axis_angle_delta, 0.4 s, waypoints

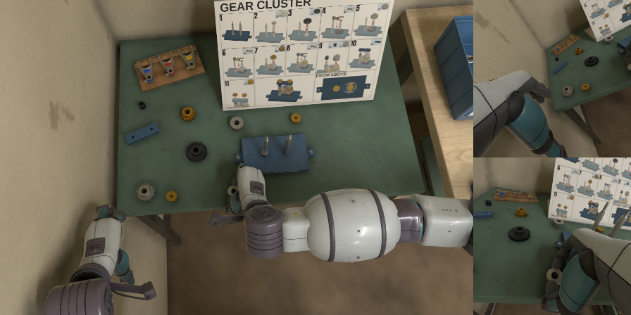R 615 103 848, 15 30 -94, 88 -47 -1, 13, tips 25 34 132, 26 80 135, 8 55 89. L 526 372 981, 0 0 -100, -100 0 0, 119, tips 21 13 152, 30 -130 154, 6 -130 154. Camera 369 153 1849, 32 -8 -95, -26 -97 -1

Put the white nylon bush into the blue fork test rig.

right position: 0.1 -0.1 1.3; rotation: -0.90 -0.42 -0.12 0.1; gripper: 0.0; thumb: 0.0 0.3 0.0; index: 0.0 -0.3 0.0; middle: 0.0 0.0 -0.7
left position: 0.0 0.0 0.0
